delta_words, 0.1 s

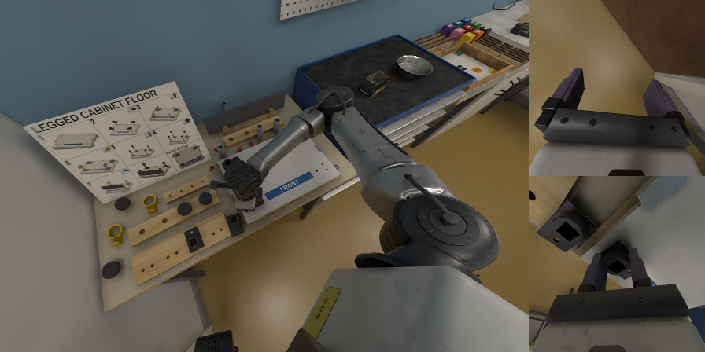R -53 569 202, 0 100 0, 2 0 100, 36. L -163 1075 -398, -3 84 -54, -92 19 34, 94. Base. Head -51 62. Camera 1468, 0 88 47, 100 0 0

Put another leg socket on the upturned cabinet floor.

R down 5 close 10 L right 0 E500500
